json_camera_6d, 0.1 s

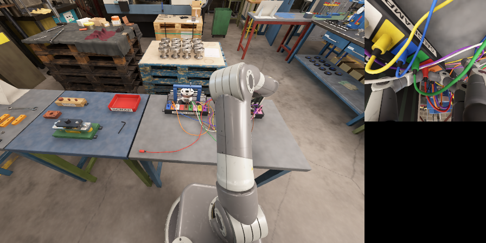R 309 -101 871, -38 27 88, -70 54 -47, 8, tips 0 -16 157, 30 95 176, 0 15 160, -30 102 174. Base. Camera 677, 0 -63 -77
{"arm": {"position": [0.309, -0.101, 0.871], "rotation": [0.601, 0.799, 0.018, -0.702, 0.539, -0.465], "gripper": 0.008, "thumb": [0.000, -0.016, 0.157], "index": [0.030, 0.095, 0.176], "middle": [0.000, 0.015, 0.160], "ring": [-0.030, 0.102, 0.174]}, "base": [0.000, 0.000, 0.000]}

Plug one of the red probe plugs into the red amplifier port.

{"arm": {"position": [0.309, -0.095, 0.876], "rotation": [0.601, 0.799, 0.014, -0.702, 0.537, -0.467], "gripper": 0.000, "thumb": [0.000, 0.006, 0.142], "index": [0.030, 0.094, 0.176], "middle": [0.000, -0.021, 0.132], "ring": [-0.030, 0.108, 0.170]}, "base": [0.000, 0.000, 0.000]}
